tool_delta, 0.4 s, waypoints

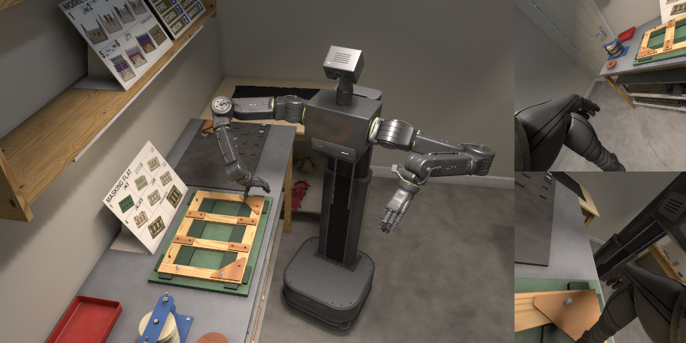R -45 1162 1386, 0 100 -2, 81 1 58, 81, tips 13 -14 102, 18 92 102, 4 93 104, -11 93 100, -23 91 84. L 409 959 995, 0 100 0, 73 0 68, 81, tips 13 10 103, 18 -89 104, 3 -90 105, -11 -90 102, -24 -88 86. Base. Camera 1243, -2 60 80, 100 3 0

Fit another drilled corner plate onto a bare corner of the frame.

R500500471499501500500t500501500m500500500r500500500l500501500 L500500500 B500500500
